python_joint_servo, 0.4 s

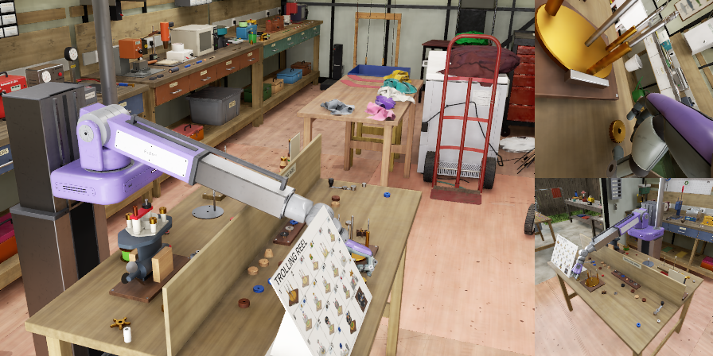R joints 2 75 266 20 -37 -61, 892 7 13, 22 -26 -94, 76 65 0, 28, tips 16 15 107, 16 79 106, 7 36 86, -8 31 78, -18 32 70. Torso joints 701. Base. Camera 1161 -1478 907, -33 87 -36, 94 35 0
arm.servo_j([0.033, 1.309, 0.266, 0.343, -0.640, -1.058])
arm.gripper.move(0.028)
arm.move_thumb(0.016, 0.015, 0.107)
arm.move_index(0.016, 0.079, 0.106)
arm.move_middle(0.007, 0.036, 0.086)
arm.move_ring(-0.008, 0.031, 0.078)
arm.move_little(-0.018, 0.032, 0.070)
torso.move(0.701)
base.move(0.000, 0.000, 0.000)

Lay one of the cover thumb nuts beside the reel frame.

arm.servo_j([0.037, 1.316, 0.208, 0.344, -0.647, -1.061])
arm.gripper.move(0.027)
arm.move_thumb(0.016, 0.016, 0.107)
arm.move_index(0.016, 0.079, 0.105)
arm.move_ring(-0.008, 0.031, 0.077)
arm.move_little(-0.018, 0.032, 0.071)
